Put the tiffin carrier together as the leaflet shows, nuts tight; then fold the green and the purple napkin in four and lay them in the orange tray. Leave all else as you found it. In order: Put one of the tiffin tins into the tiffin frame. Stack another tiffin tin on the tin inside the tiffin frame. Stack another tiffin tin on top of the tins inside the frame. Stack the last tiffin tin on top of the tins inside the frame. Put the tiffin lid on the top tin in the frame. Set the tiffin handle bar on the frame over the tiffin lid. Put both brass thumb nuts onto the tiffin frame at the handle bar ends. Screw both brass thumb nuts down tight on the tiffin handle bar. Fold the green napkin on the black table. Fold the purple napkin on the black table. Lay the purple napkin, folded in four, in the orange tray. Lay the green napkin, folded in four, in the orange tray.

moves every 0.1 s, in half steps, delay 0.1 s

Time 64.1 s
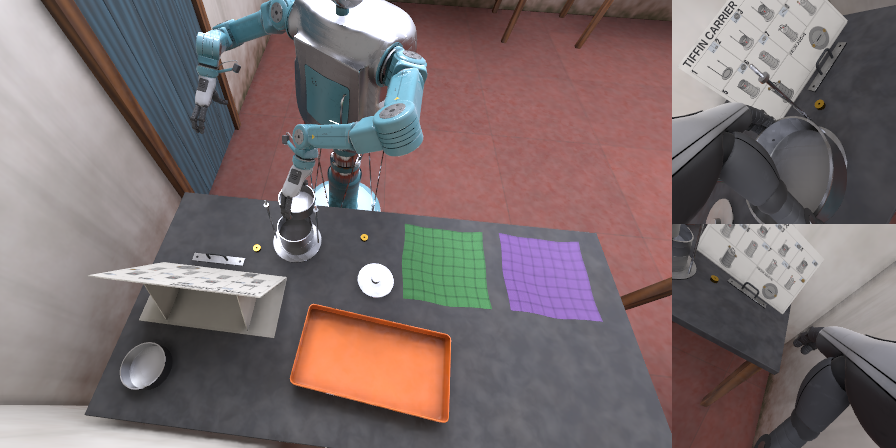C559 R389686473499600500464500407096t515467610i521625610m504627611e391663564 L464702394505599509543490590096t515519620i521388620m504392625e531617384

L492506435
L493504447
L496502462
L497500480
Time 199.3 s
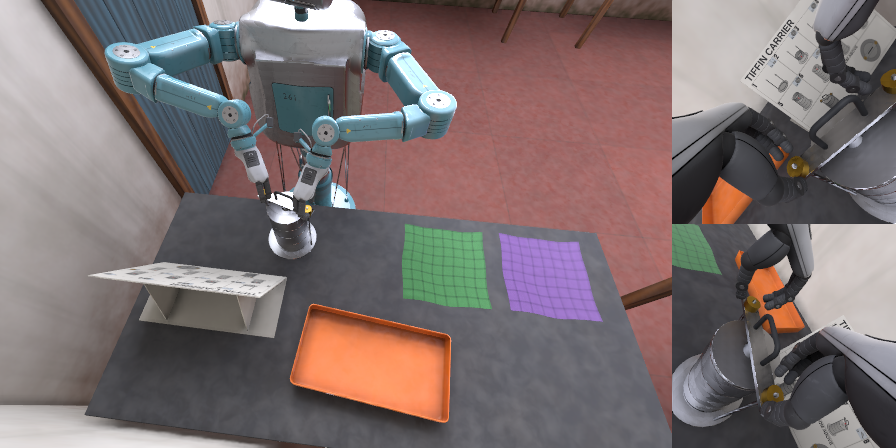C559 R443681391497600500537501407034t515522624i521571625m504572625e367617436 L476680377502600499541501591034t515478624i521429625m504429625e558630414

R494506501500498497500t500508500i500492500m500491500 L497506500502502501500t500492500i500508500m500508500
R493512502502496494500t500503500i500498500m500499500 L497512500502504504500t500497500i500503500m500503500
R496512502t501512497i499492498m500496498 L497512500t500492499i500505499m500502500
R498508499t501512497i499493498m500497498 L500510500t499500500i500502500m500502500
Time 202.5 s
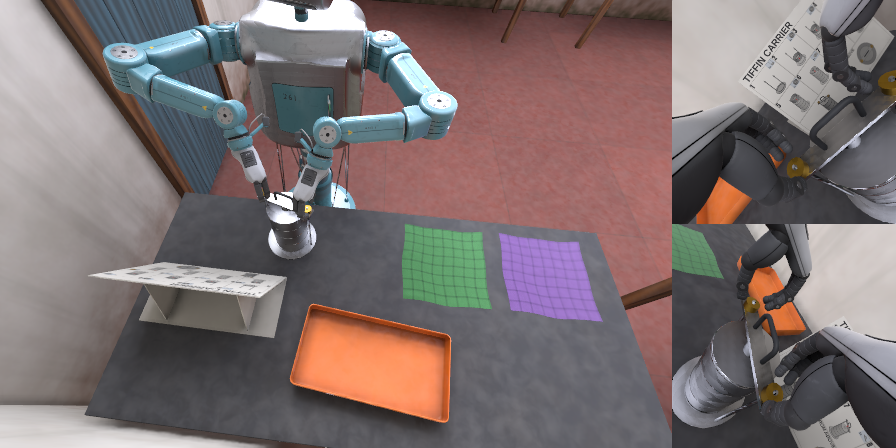C559 R442681391500600500539500408033t515523624i521571626m504571625e364618438 L476681377500600501542499591033t515477624i521429625m504429625e558631414

R500500500
R500488500t500494501i500505500m500505501 L500490500t500505500i500495500m500495500
R500466500 L501474498
R496448495502504501500m500504500 L505460494500496500500e502474501
R493438487502510501500 L513456487500492500500e503472502
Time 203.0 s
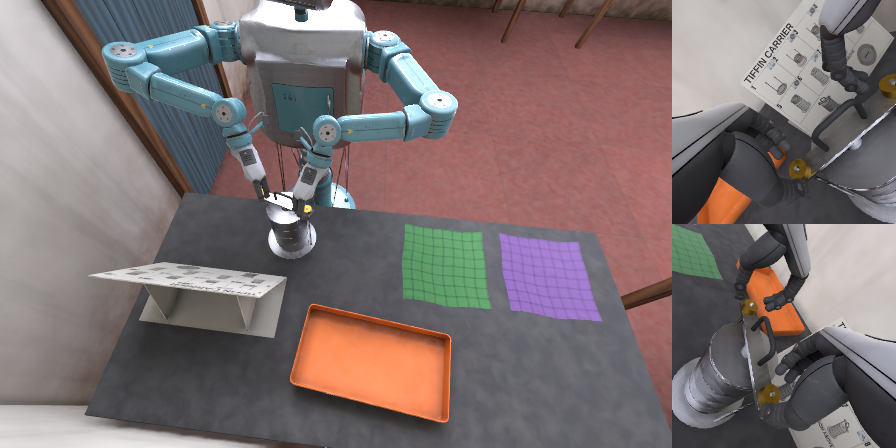C559 R442676391500600500538500408042t515518625i521576626m504576626e364615439 L476677376500600501542499591042t515481624i521424625m504425625e558628414

R487442475500518500500 L523472477500486500500e509482505
R481452460500528500500 L532500464500480500500
R475460450500536500500 L537520458500476500500
R472462448500538500500 L536526460500476500500
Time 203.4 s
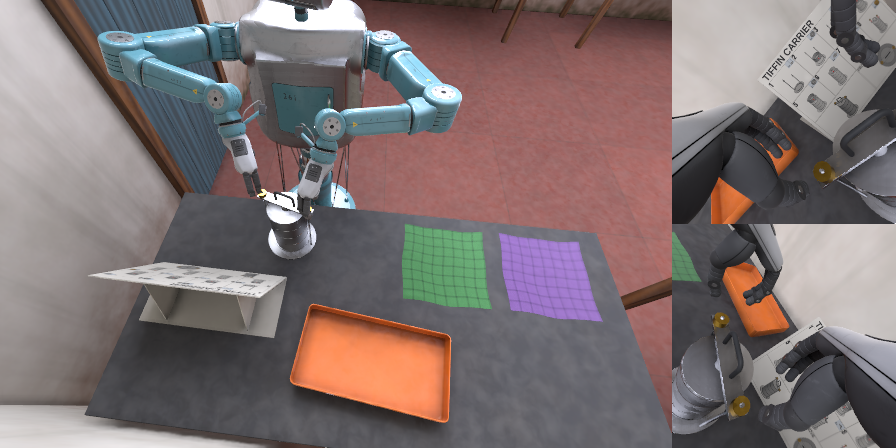C559 R439665384500600500523500403044t515517625i521576626m504577625e367609439 L481673371500600501531499595043t515482624i521424625m504424625e560627415

R474464452500534500500 L530522468498482499500
R476468459499530502500e525478491 L523516477498488499500
R482474468499526502500 L514510485500492500500
R487482475500518500500
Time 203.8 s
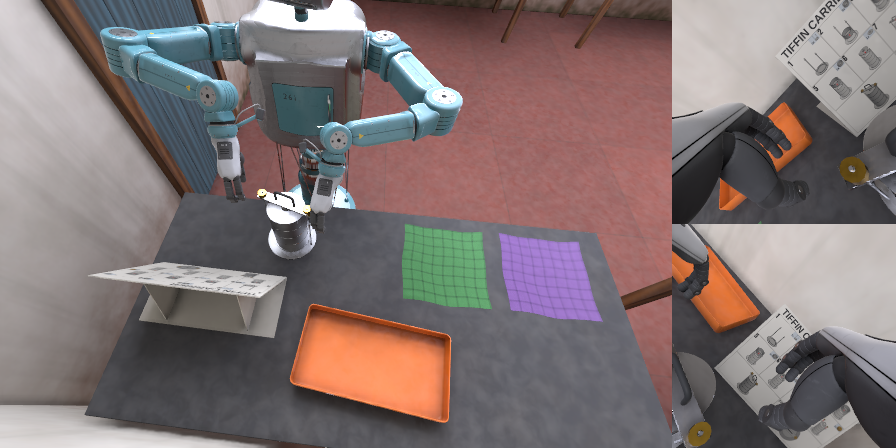C559 R434657375500600500499500400044t515517625i521576626m504577625e371605437 L487678365500600500519500598043t515482624i521424625m504424625e561629415

R492490484500510500500
R495496494
hold
hold
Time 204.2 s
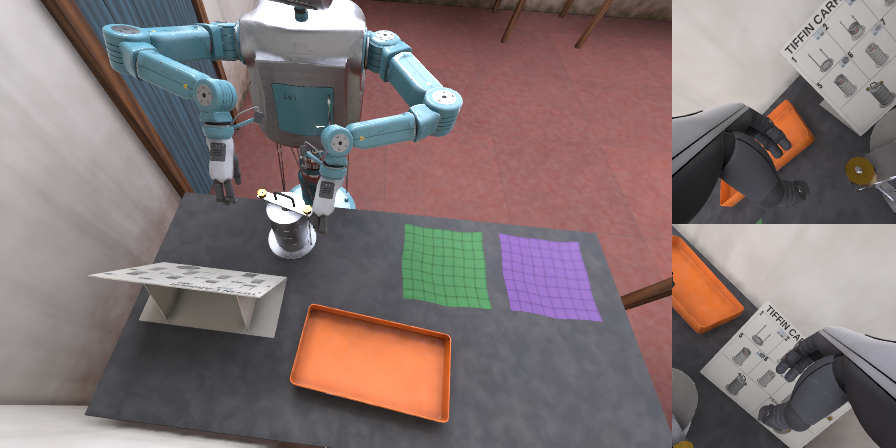C559 R432655372500600501492501400044t515517625i521576626m504577625e372605437 L488678364500600501518499598043t515482624i521424625m504424625e561629415

hold
B500502500
B500507500
B500515499
B499523499
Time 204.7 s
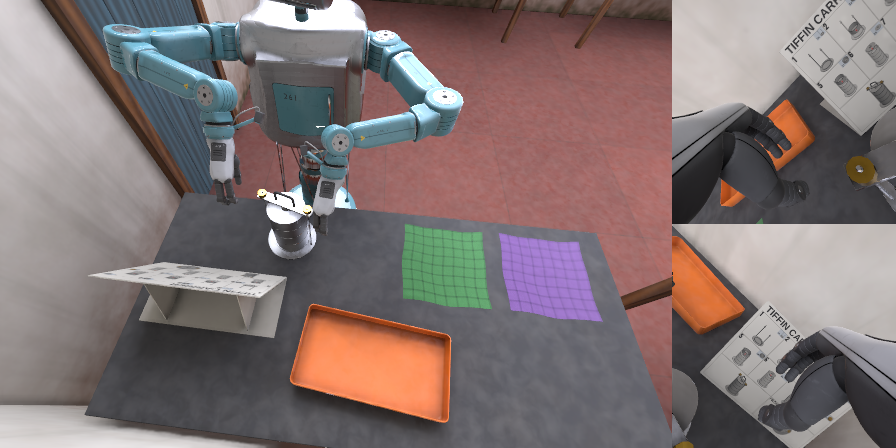C559 R434655372500600500492500400044t515517625i521576626m504577625e375605436 L489678364500600501518499598043t515482624i521424625m504424625e564629415

B499531499
B499538499
B499544498
B499549498
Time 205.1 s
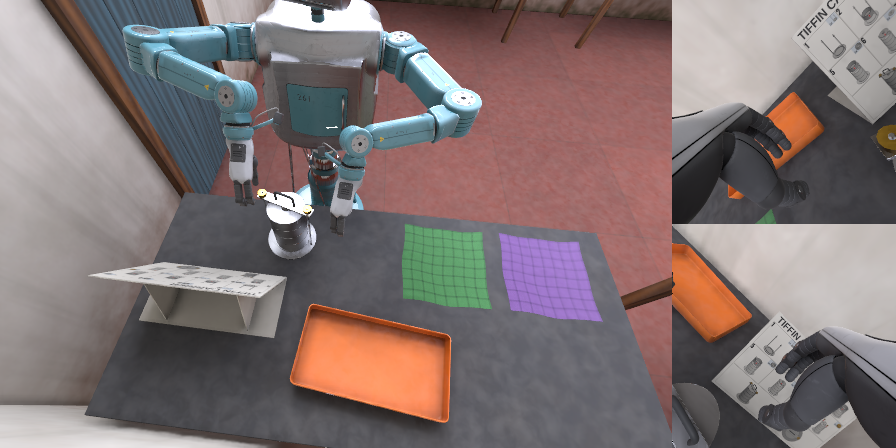C559 R448655371500600500491500400044t515517625i521576626m504577625e391605436 L504678363500600501519499598043t515482624i521424625m504424625e580629413

B499554498
B499559498
B499563498
B498566498
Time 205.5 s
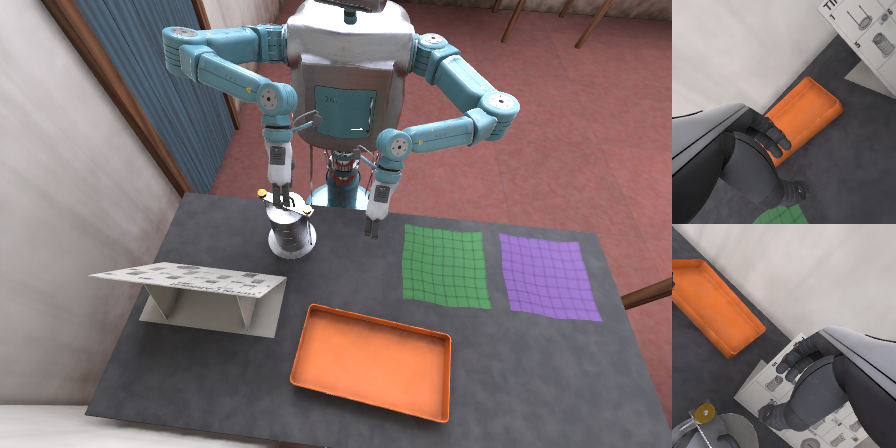C559 R472655369500600500491500400044t515517625i521576626m504577625e417605434 L528678361500600501519499598043t515482624i521424625m504424625e605629410

B498568498
B498569497
B499569497
B499568498
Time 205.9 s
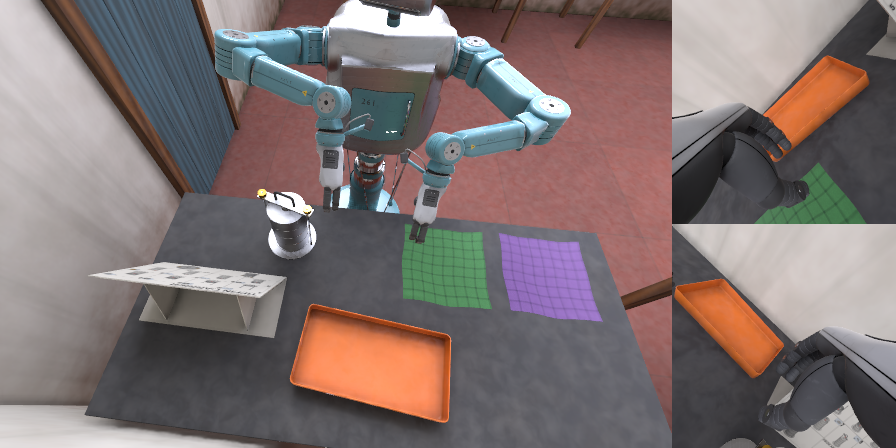C559 R498655367500600500490500400044t515517625i521576626m504577625e440605433 L554678359500600501520499598043t515482624i521424625m504424625e628629408

B499567498
B498564498
B498561498
B499557498
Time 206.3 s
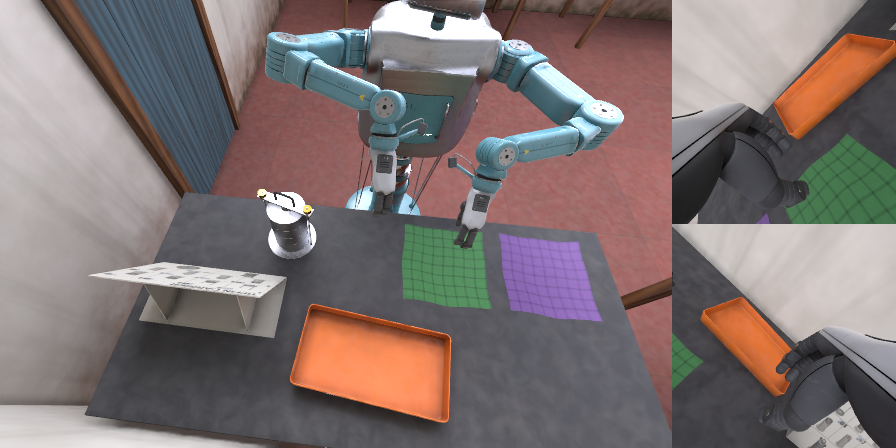C559 R531655364500600500489500401044t515517625i521576626m504577625e476605430 L586678355500600501521499598043t515482624i521424625m504424625e664629404

B499552498
B499547498
B499540498
B499533499
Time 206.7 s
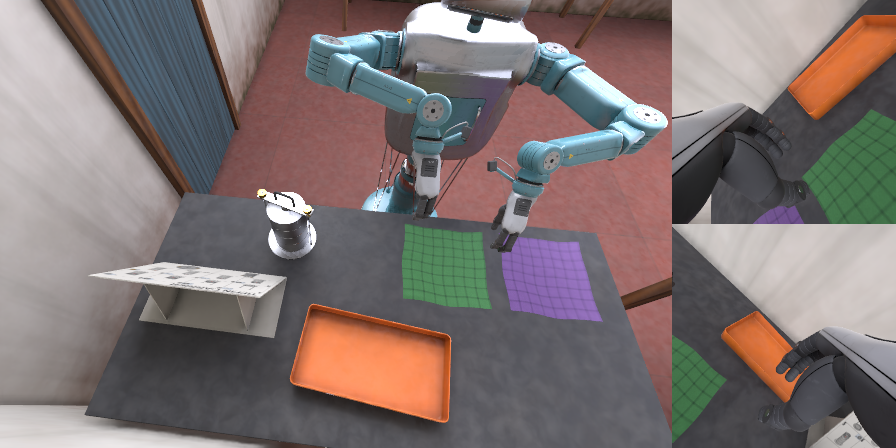C559 R553655362500600500489500401044t515517625i521576626m504577625e496605428 L608678353500600501521499598043t515482624i521424625m504424625e684629401

B500527499
B500520499
B500511500
hold
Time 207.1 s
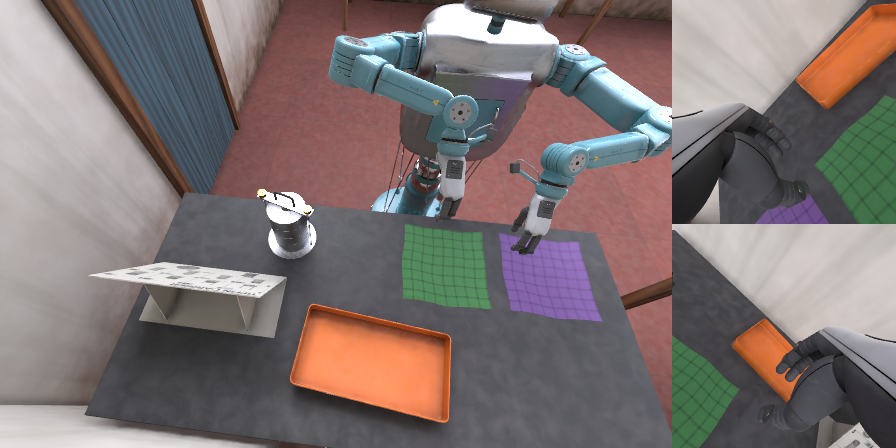C559 R563655361500600501488500401044t515517625i521576626m504577625e506605428 L618678351500600501522499598043t515482624i521424625m504424625e693629400

hold
hold
hold
hold
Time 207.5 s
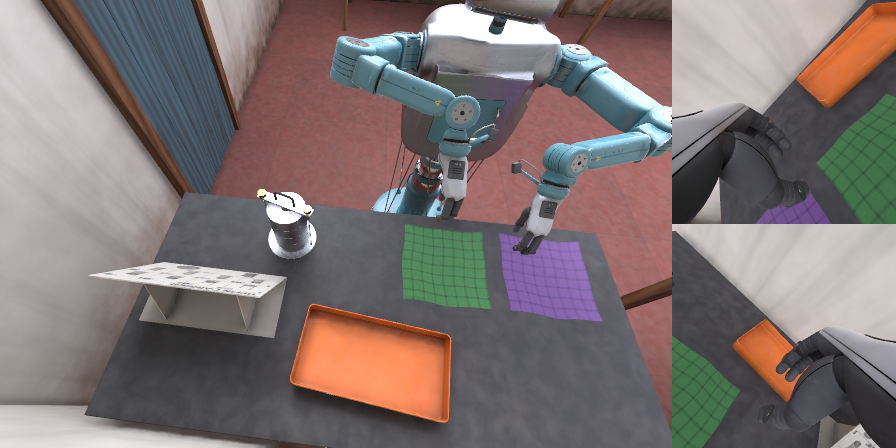C559 R563655361500600500489500401044t515517625i521576626m504577625e505605428 L618678351500600501521499598043t515482624i521424625m504424625e693629400

hold
hold
R499522502 L500522503
R500548503 L500548507500498500500
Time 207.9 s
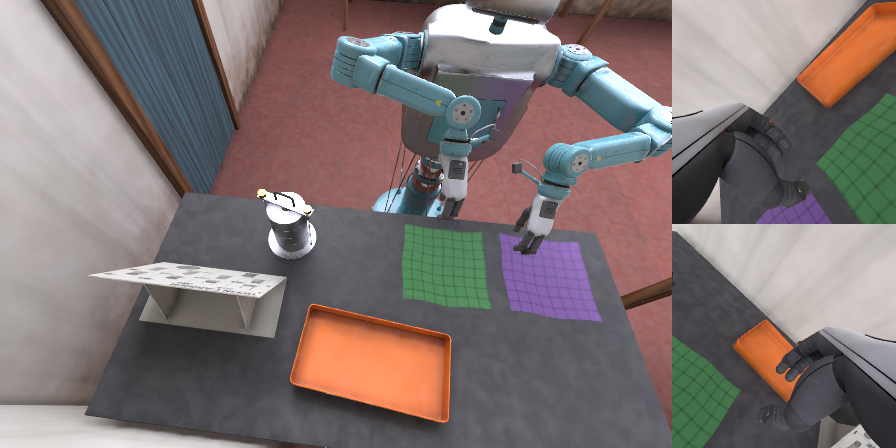C559 R563656361500600500489500401044t515517625i521576626m504577625e505606427 L618678351500600500521500598043t515482624i521424625m504424625e693630400

R498572503500498500500 L499574512
R498588503 L497588513500498500500
R499600504e496542489 L497600513e496548502
R501606506e499544489 L497604513499498502500e490550503
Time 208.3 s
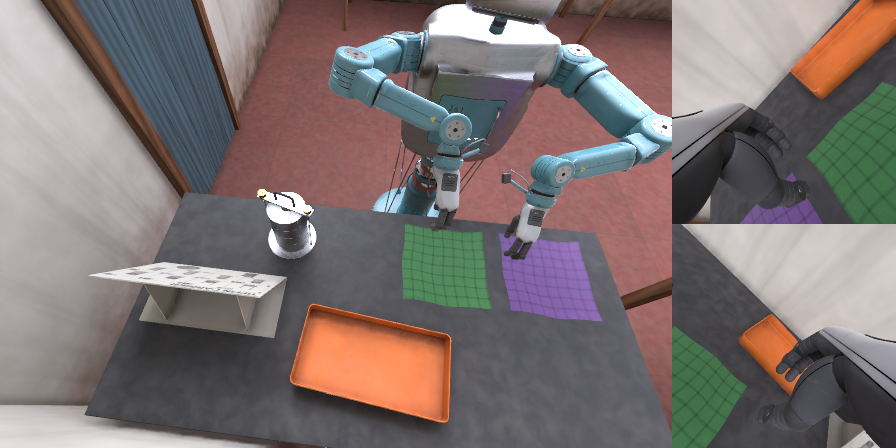C559 R563672362500600500489500401044t515517625i521576626m504577625e504614425 L618695354500600501520499598043t515482624i521424625m504424625e693639400

R498606506500498500500e499552489 L500598513e489550504
R498608506e500556490 L500588510500498500500e491546505
R498606506498498499500e503558490 L501578506500498500500e488540506
R498604506e507560490 L500568503
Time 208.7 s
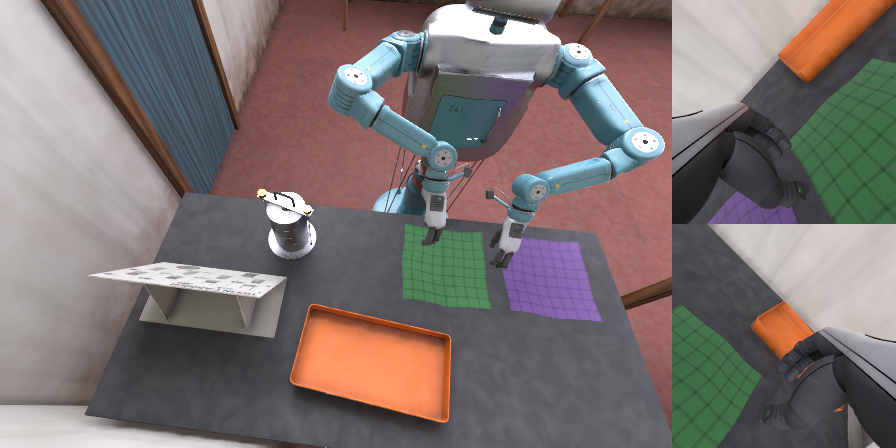C559 R563695363500600501491501400044t515517625i521576626m504577625e504626423 L617715356500600501519499598043t515482624i521424625m504424625e690649401

R499596504500498500500e509556492 L500554503
R499588504e510552493 L500540500
R499576502e511546496 L500522500
R499566502e508542499
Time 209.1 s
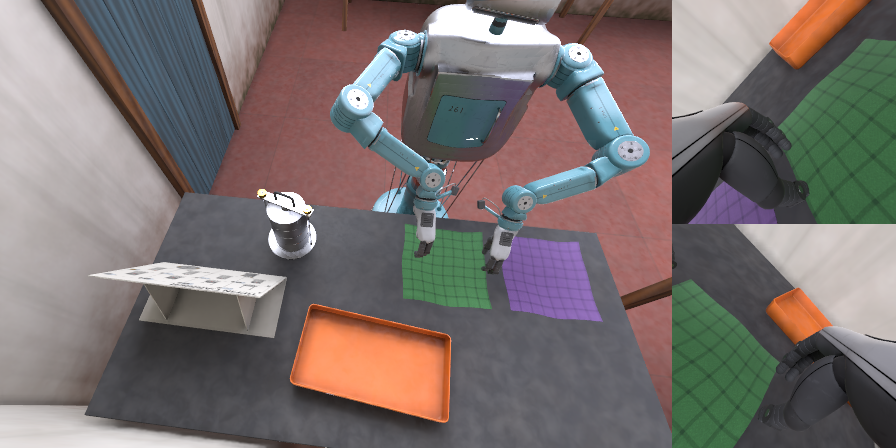C559 R562715364500600501492501400044t515517625i521576626m504577625e507637421 L618726356500600500518500598043t515482624i521424625m504424625e689654402

R502552501e508532499
R502540501e508524499
R498520499
R500508500
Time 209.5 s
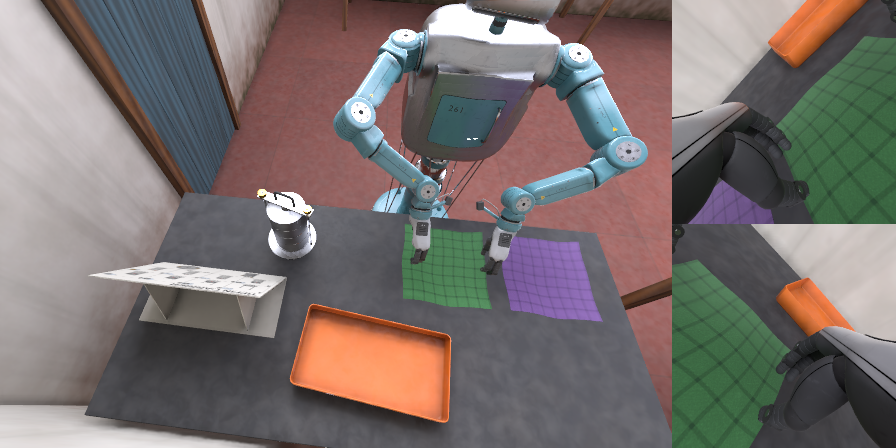C559 R562726364500600501492501400044t515517625i521576626m504577625e508642421 L618726356500600500518500598043t515482624i521424625m504424625e689653402

hold
hold
R500516500 L501518498
R500532503497502500500 L500534497498500499500
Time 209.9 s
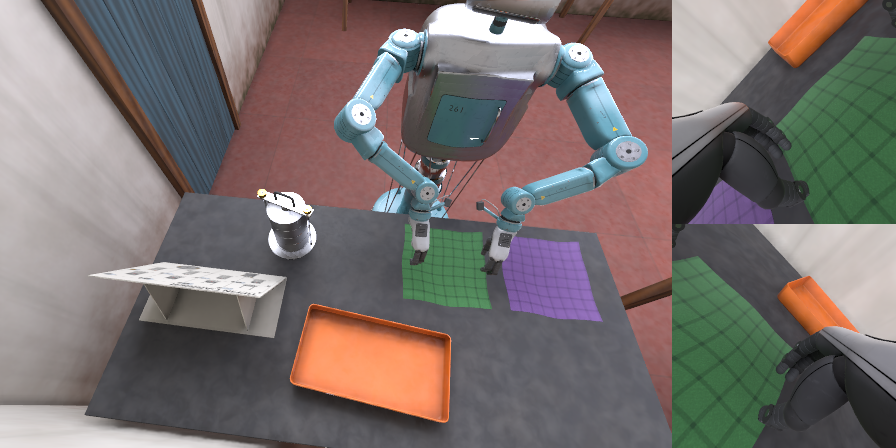C559 R562726364500600500492500400044t515517625i521576626m504577625e509643421 L618726356500600500518500598043t515482624i521424625m504424625e689654402

R499540504 L498542499498502499500
R499536502 L498538499
R500530500 L501530498
R502524501 L500524500
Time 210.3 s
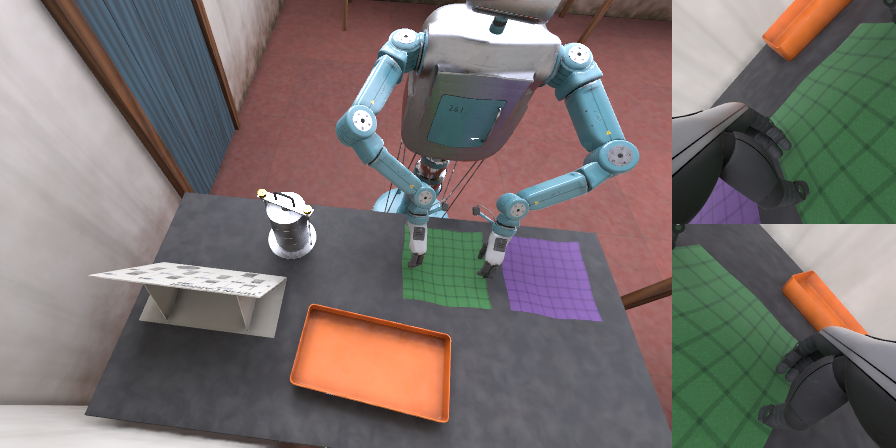C559 R562734364500600499491499400044t515517625i521576626m504577625e510649422 L617734356501600500519500598043t515482624i521424625m504424625e687659403

R500518500 L500518500499500502500
R500516500e507504498 L500514500
R500510500 L500510500
Li501500500
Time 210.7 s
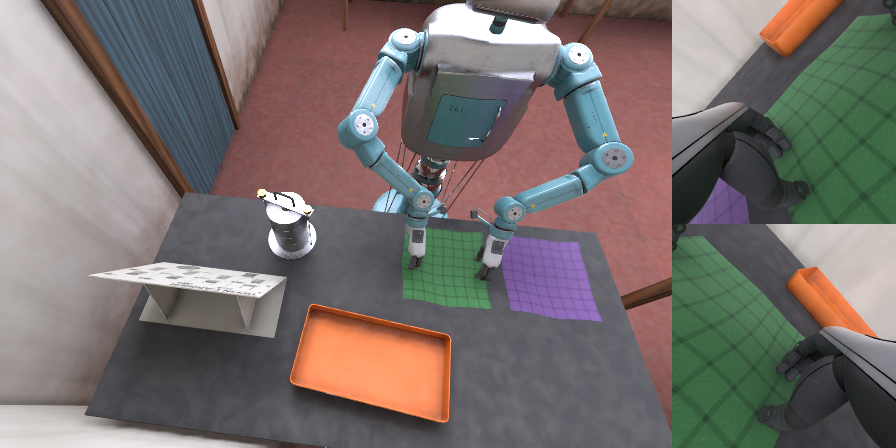C559 R562737364500600499491499400045t514517625i521576626m504577625e511650421 L617737356500600499519501598043t515482624i521424625m504424625e686660403

Lt500501501m501499500
Rt501501499 Lm501499501
Rt501505500i500496500m500497500 Lt500498501i500502501m500502501
Rt501506500i500494500m500495500 Lt501495500i500505500m500505500
Li500505500m500505500
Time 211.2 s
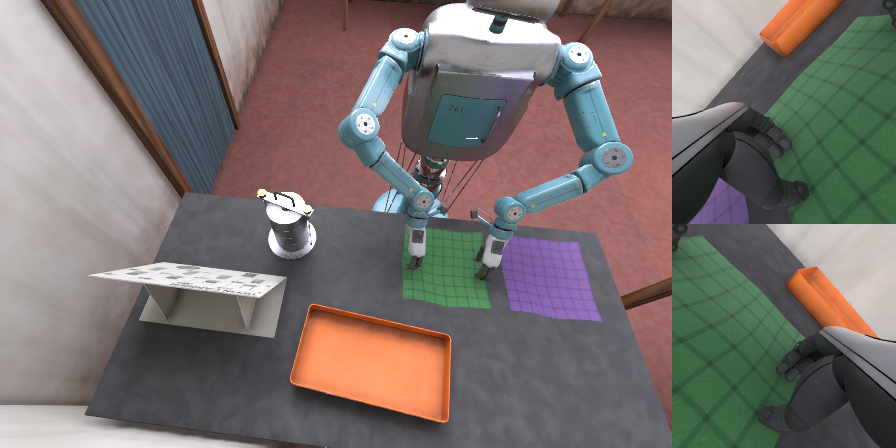C559 R562737364500600499491499400042t514517624i521575626m504575625e511650421 L617737356500600499519501598042t514482625i521425626m504425626e686660403

Rt501505500i500494500m500495500 Lt501495500i500506500m500505500
Rt501505500i500494500m500495500 Lt501495500i500506500m500505500
Rt501506500i500494500m500495500 Lt501495500i500506500m500505500
Ri500493500m500495500 L503510500t501494500i500506500m500505500
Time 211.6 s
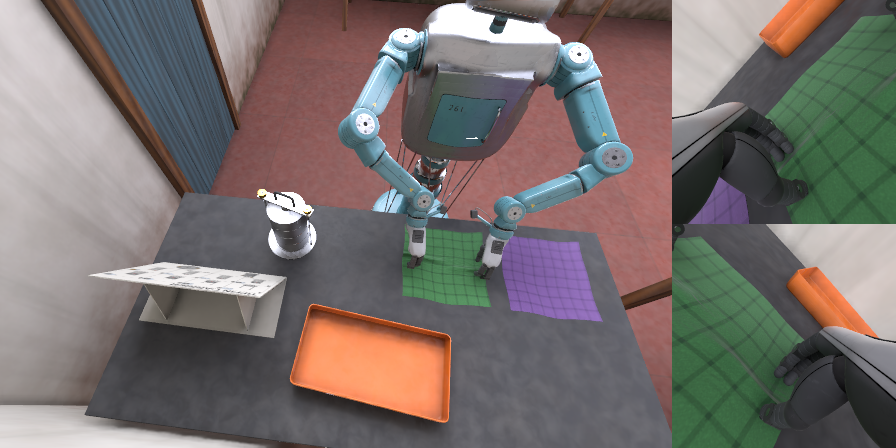C559 R563737364500600499491499400034t515520625i521568626m504569625e511650421 L617737356500600499520501598035t514480625i521431626m504431625e686660403

Rt501507500i500493500m500495500 Li500506500m500505500
Ri500493499m500495500 Lt501493500i500506500m500505500
Rt500507499i500493499m500495500 Lt501493500i500507500m500505500
Rt500508499i500494500m500495500 Lt501492500i500507500m500505500
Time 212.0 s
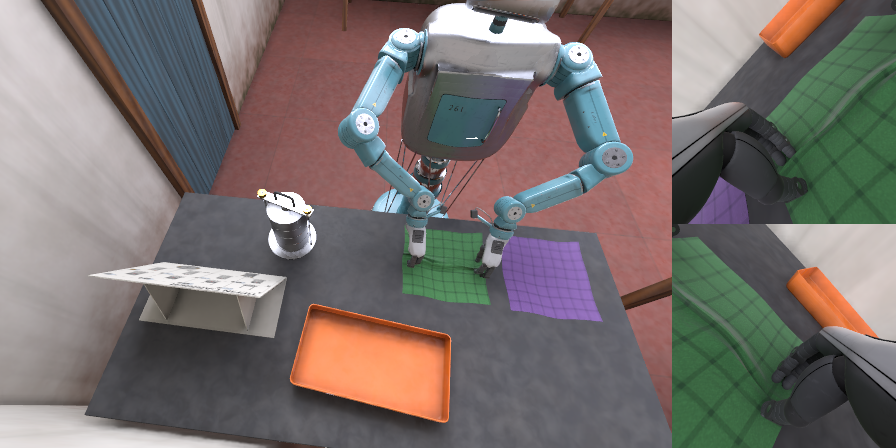C559 R563737364500600499491499400022t515523625i521559625m504562625e511650421 L617737356499600499520501598024t515477625i521439626m504438625e686660403

Ri500496500m500495500 Lt501492499i500507499m500505500
Rt500506500i500495500m500495500 Lt500491499i500507499m500505500
Rt501505500i500495500m500495500 Lt501491499i500506499m500505499
Rt501506500i500495500m500495500 Li500505500m500505500
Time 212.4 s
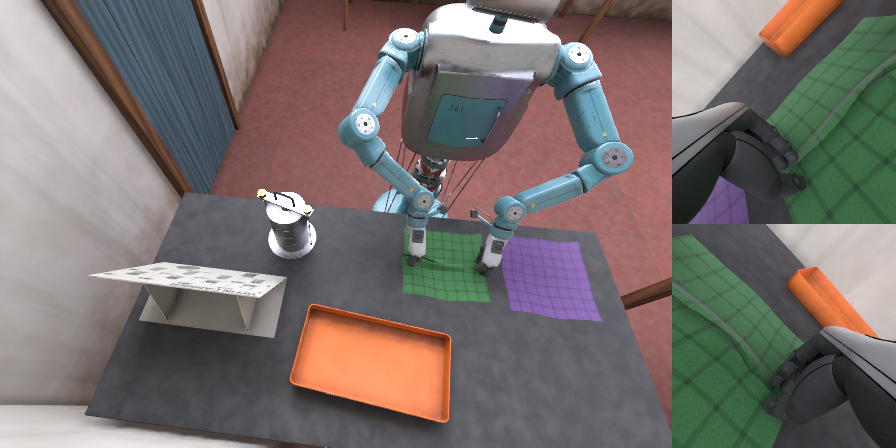C559 R563737364500600499491499400011t514529625i522553626m504556625e511650421 L617737356499600500520501598011t515472625i521447625m504444626e686660403

Rt501507500i500494499m500495500 Lt500492499i500504499m500505500
Rt501508500m500495500 Li500504499m500505500
Rt501509499m500495500 Lt500492500m500505500
Rt501510499m500496500 Lm500504500
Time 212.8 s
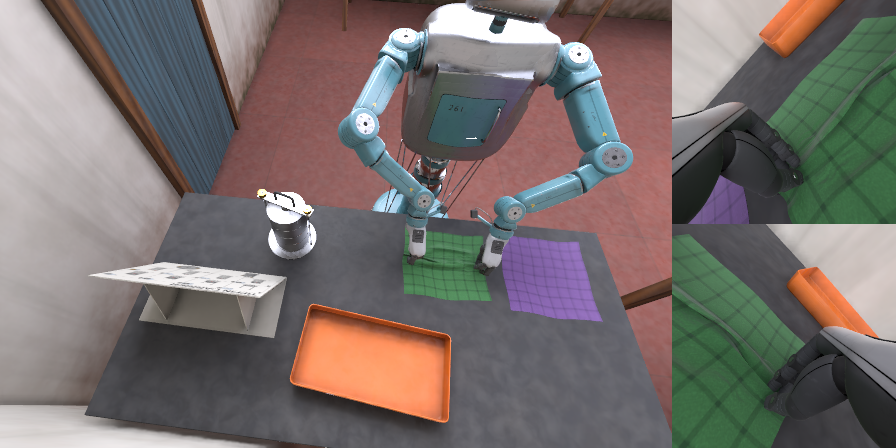C559 R563737364500600499491499400001t515532625i522547624m504550626e511650421 L617737356499600499520501598002t515468625i522452625m504450625e686660403

Rt500509499 Lt501495499i499500500m500501500
Rt501508498i499499500m500498499 Lt501490497i499504498m500503498
Rt501513496i499495498m500496498 Lt501486496i499507497m500504498
Rt501516495i498491497m500495498 Lt501485496i499508497m500505498
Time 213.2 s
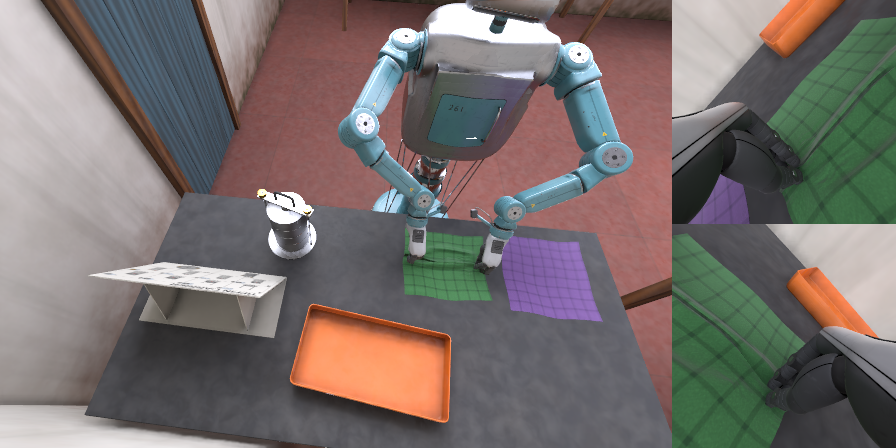C559 R563737364500600499491499400000t515535626i521549625m504548626e511650421 L617737356499600499520501598000t515466625i521452625m504452625e686660403

Rm501495498
hold
Lt501485495
Li499508497
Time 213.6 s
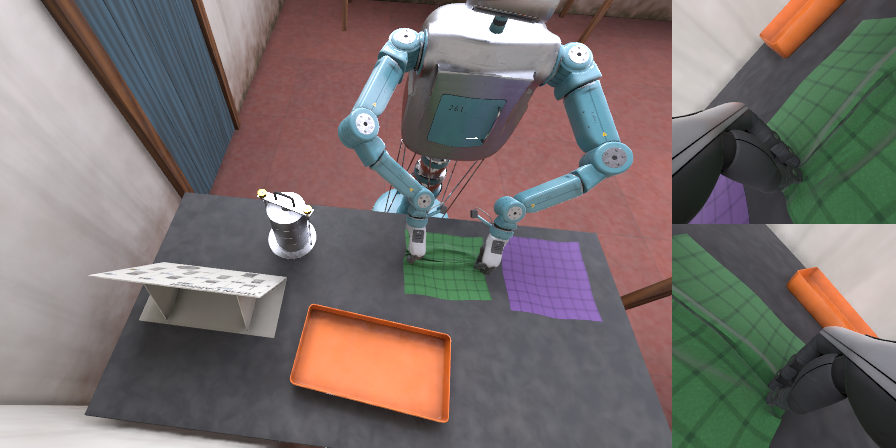C559 R563737364500600499491499400000t515536625i520548625m505547626e511650421 L617737356499600499520501598000t515466625i521453625m504454625e686660403

hold
R497506500 L503508500
R497488500 L503490500
R497468500 L503470500e509478492
R498458499 L500460500
R500466500 L502464501
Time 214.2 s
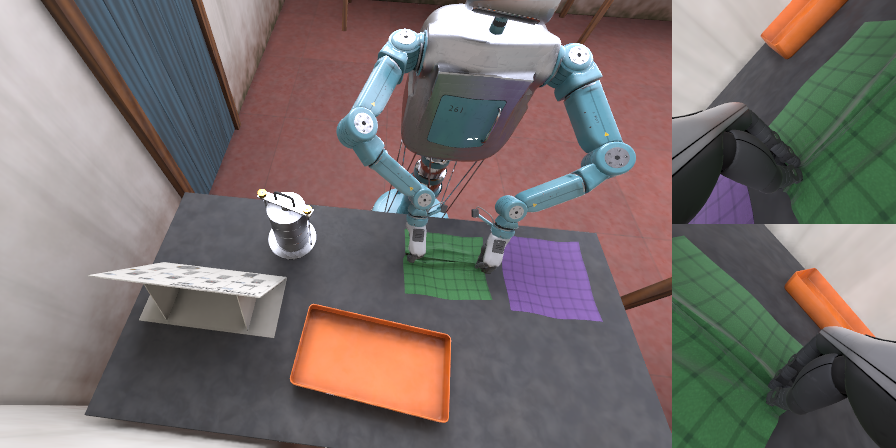C559 R562734364500600499491499400000t515536625i520549625m505547626e510648421 L617734356500600499519501598000t515466625i521453625m504454625e687658403

R500480500 L500480500
L501494498
hold
hold
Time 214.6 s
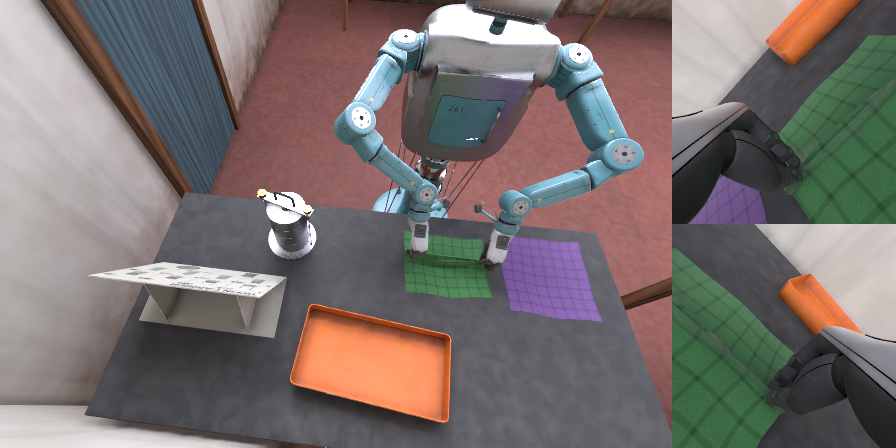C559 R562729364500600499491499400000t515536625i520549625m505547626e509645421 L617729356500600499519501598000t515466625i521453625m504454625e688656402

hold
R497482488502502501500 L499482489501502498500
R497464475e506470492 L496464476
R495448461 L494448462
R493444454 L493444454
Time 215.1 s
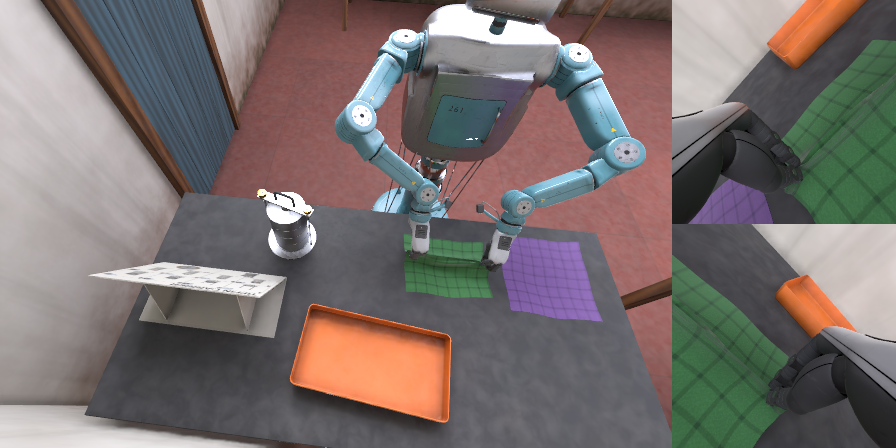C559 R562724361499600500490500401000t515536625i520549625m505547626e510640420 L617724353500600500520500598000t515466625i521453625m504454625e687652401

R491440450 L491440450
R489440449 L489440449
R489440449 L491438450e480462487
R492444451 L492440451
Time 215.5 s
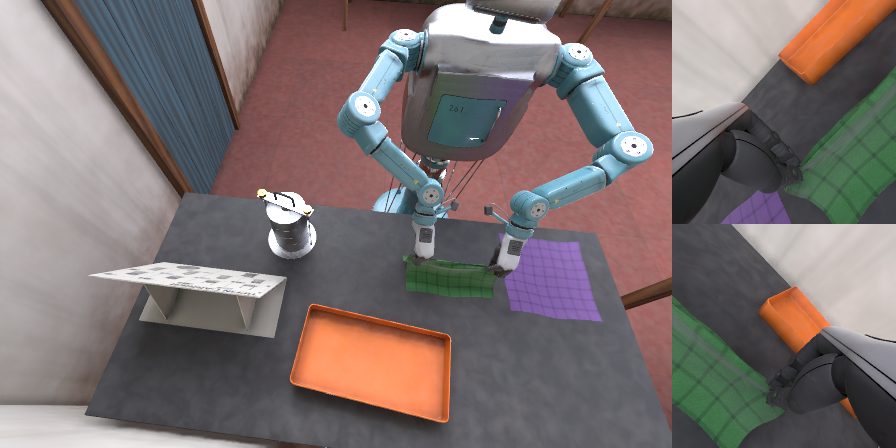C559 R560711350500600500490500401000t515536625i520549625m505547626e511634419 L615711342500600500520500598000t515466625i521453625m504454625e684645398

R493456460e515474491 L493454460
R495474474 L496474472
R498506499 L500504497
R504530521 L503530520
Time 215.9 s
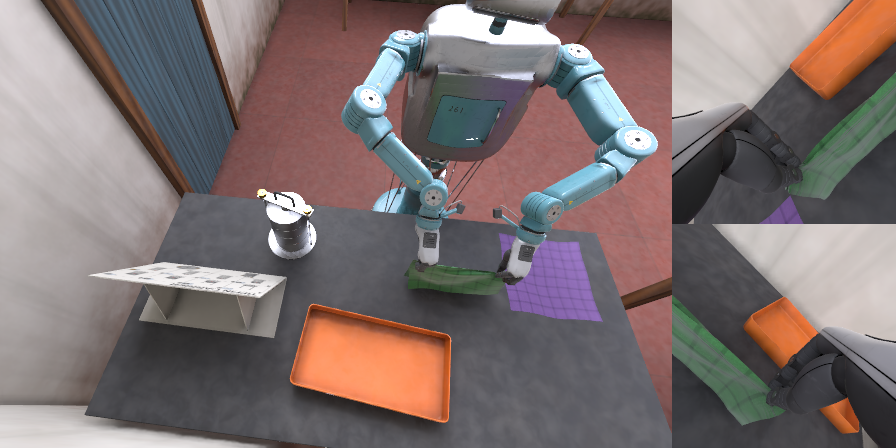C559 R559703343499600500490500401000t515536625i520549625m505547626e513630417 L614703335500600500520500598000t515465625i521453625m504454625e681641397

R506542535 L506544535
R506540538 L508542539
R507540540 L508540542
R507538543 L507538543e517514508
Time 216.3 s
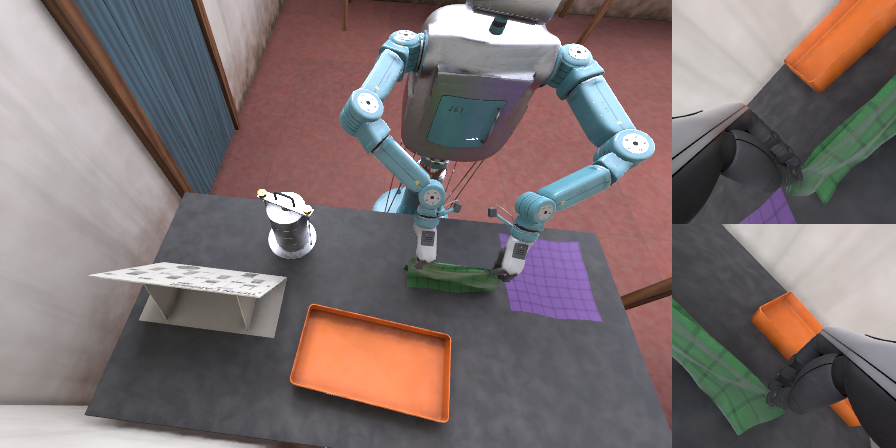C559 R560712350500600500490500401000t515536625i520549625m505547626e511635419 L615712342500600500520500598000t515465625i521453625m504454625e685647398

R507538546 L507538543e517510508
R507538543 L509536545e515516509
R507538543 L509538545
R507536543 L508536542
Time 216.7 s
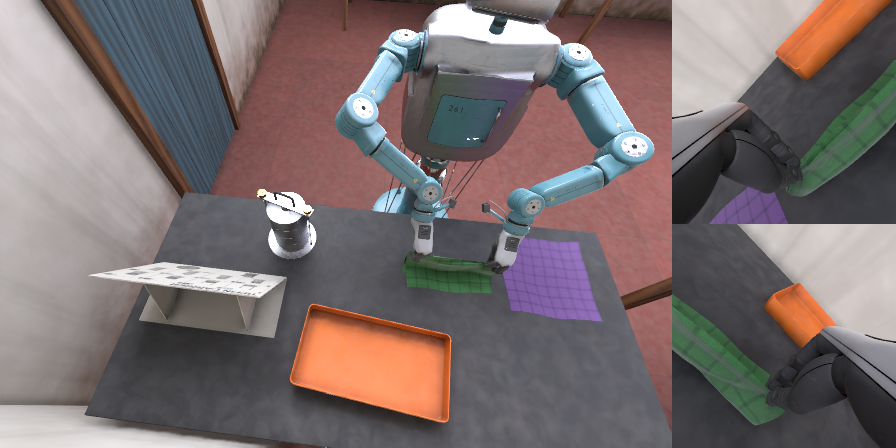C559 R561719358500600500490500401000t515536625i520549625m505547626e509638420 L617719350500600500520500598000t515465625i521453625m504454625e687649400

R507538543e496522505 L507538543
R507538543e496520505 L507538543
R509536545e498522506 L509538545
R509536545e497524508 L509536545
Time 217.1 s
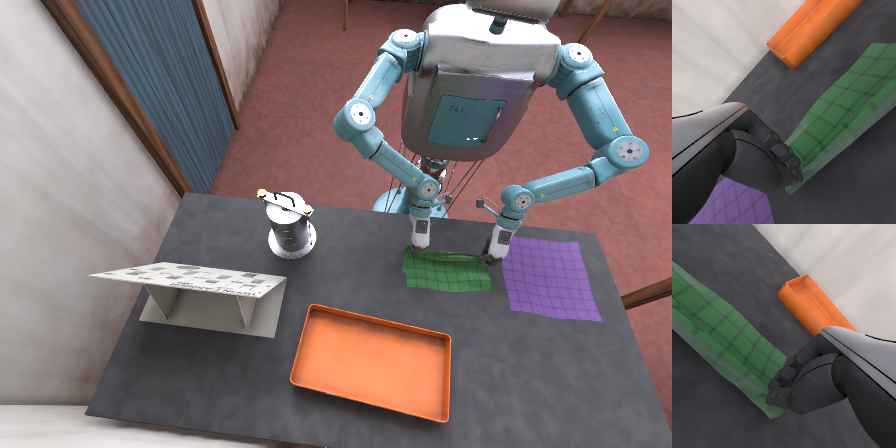C559 R563727368500600500490500401000t515536625i520549625m505547626e508643421 L618727359500600500520500598000t515465625i521453625m504454625e690654402

R509532545e497524508 L509532545
R507528543e497522508 L507528543
R505518539e495516506 L505518539
R504512534e496510505 L506510532
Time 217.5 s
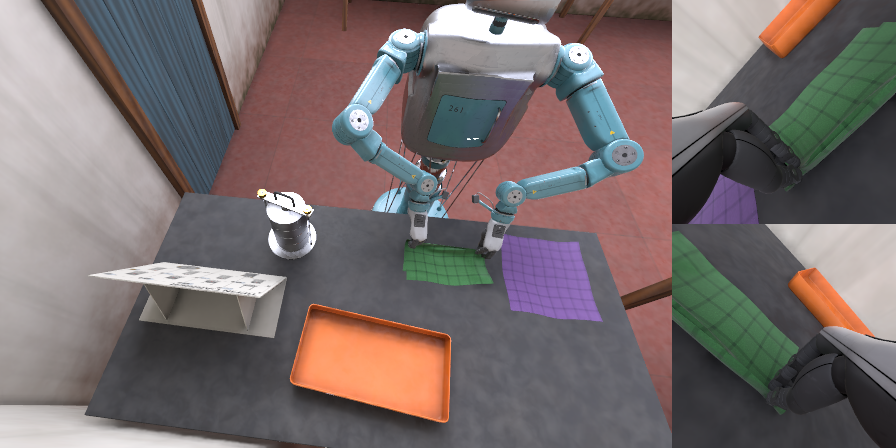C559 R564734378500600500490500401000t515536625i520549625m505547626e507649423 L620734370500600500520500598000t515465625i521453625m504454625e693660405

R504506518 L504506518
hold
R500500500
L500500500
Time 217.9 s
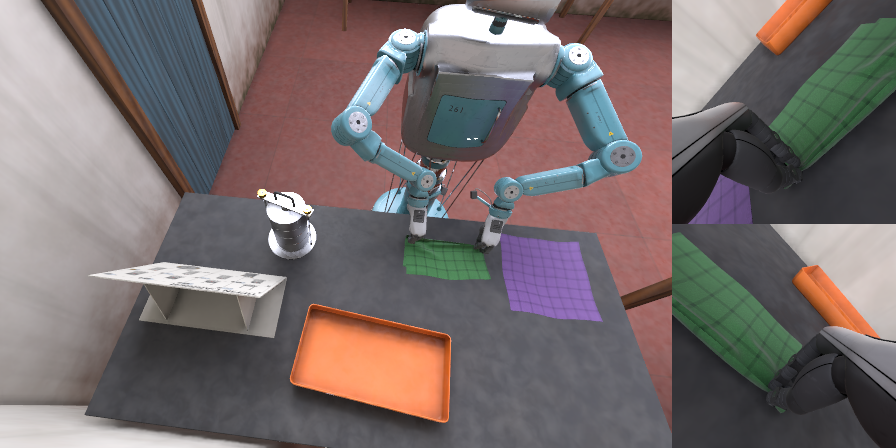C559 R565735382500600500490500401000t515536625i520549625m505547626e507650424 L620735373500600500520500598000t515465625i521453625m504454625e693660406

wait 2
R502502501t501512496i500495498m499499498 L502502501t501488496i499505498m500500499
R500504503t501500498i501508501m499511500 Lt500500498i500491501m500488501
R501504506t500486499i501522501m499521500 L502504504t500513500i500478502m500473503
R501504506t500480500i500525501m500523501 L501504506t500519500i500476501m500473501
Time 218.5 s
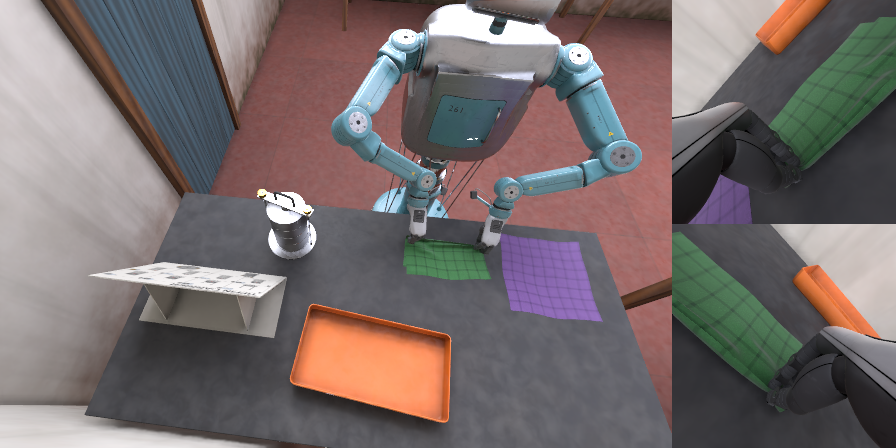C559 R565735382500600500490500401001t515537624i521553626m504553625e507650424 L620735374500600500520500598002t515464624i521448625m504447625e693660406

R501506506i500520499m501516499 L501506506i500480500m500483499
R501506508t500491500i500509499m501511500 L501506508m500493498
R503504515m500506500 L502504517
R504500524 L503500525t500501500
